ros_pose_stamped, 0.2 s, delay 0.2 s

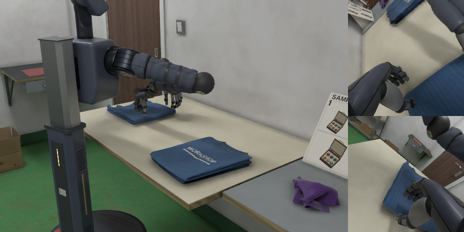R 310 -80 868, 6 17 -98, 34 92 18, 43, tips 15 18 125, 21 76 126, 4 76 125, -12 77 122, -28 76 109. L 489 -138 869, 5 15 -99, 33 93 16, 43, tips 15 -18 125, 21 -75 126, 4 -76 125, -13 -77 122, -27 -78 109. Base. Camera -1149 -1306 1489, 78 54 -32, 57 -82 -2
right_pose: {position: {x: 0.3097, y: -0.0797, z: 0.8684}, orientation: {x: 0.175, y: 0.980, z: 0.089, w: 0.014}}
right_gripper: {position: 0.0435}
right_thumb: {thumb_x: 0.0149, thumb_y: 0.0178, thumb_z: 0.1246}
right_index: {index_x: 0.0210, index_y: 0.0764, index_z: 0.1257}
right_middle: {middle_x: 0.0038, middle_y: 0.0762, middle_z: 0.1253}
right_ring: {ring_x: -0.0122, ring_y: 0.0773, ring_z: 0.1219}
right_little: {little_x: -0.0278, little_y: 0.0759, little_z: 0.1093}
left_pose: {position: {x: 0.4894, y: -0.1380, z: 0.8688}, orientation: {x: 0.171, y: 0.982, z: 0.078, w: 0.013}}
left_gripper: {position: 0.0431}
left_thumb: {thumb_x: 0.0150, thumb_y: -0.0175, thumb_z: 0.1247}
left_index: {index_x: 0.0211, index_y: -0.0753, index_z: 0.1255}
left_middle: {middle_x: 0.0037, middle_y: -0.0760, middle_z: 0.1255}
left_ring: {ring_x: -0.0126, ring_y: -0.0767, ring_z: 0.1218}
left_little: {little_x: -0.0274, little_y: -0.0775, little_z: 0.1095}
base: {forward: 0.0000, left: 0.0000, turn_left: 0.000}

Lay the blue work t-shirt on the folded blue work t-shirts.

right_pose: {position: {x: 0.3100, y: -0.0804, z: 0.8575}, orientation: {x: 0.175, y: 0.981, z: 0.086, w: 0.017}}
right_gripper: {position: 0.0329}
right_thumb: {thumb_x: 0.0158, thumb_y: 0.0266, thumb_z: 0.1226}
right_index: {index_x: 0.0210, index_y: 0.0677, index_z: 0.1246}
right_middle: {middle_x: 0.0038, middle_y: 0.0723, middle_z: 0.1244}
right_ring: {ring_x: -0.0122, ring_y: 0.0733, ring_z: 0.1219}
right_little: {little_x: -0.0277, little_y: 0.0752, little_z: 0.1091}
left_pose: {position: {x: 0.4897, y: -0.1355, z: 0.8581}, orientation: {x: 0.171, y: 0.982, z: 0.074, w: 0.015}}
left_gripper: {position: 0.0345}
left_thumb: {thumb_x: 0.0158, thumb_y: -0.0252, thumb_z: 0.1226}
left_index: {index_x: 0.0211, index_y: -0.0696, index_z: 0.1245}
left_middle: {middle_x: 0.0037, middle_y: -0.0707, middle_z: 0.1244}
left_ring: {ring_x: -0.0126, ring_y: -0.0727, ring_z: 0.1217}
left_little: {little_x: -0.0273, little_y: -0.0745, little_z: 0.1095}
